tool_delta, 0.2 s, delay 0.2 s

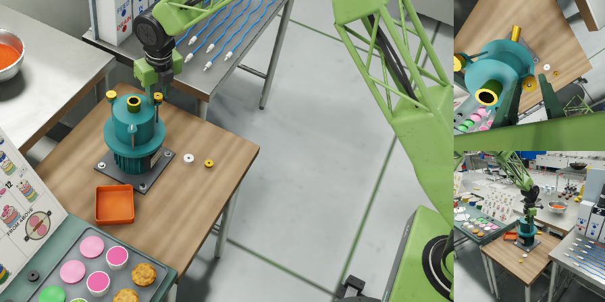R -61 958 907, 0 100 0, 81 0 59, 34. Base. Camera 1190, 10 78 62, 99 -12 0

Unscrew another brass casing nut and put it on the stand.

R500500499500500541500 B500500500
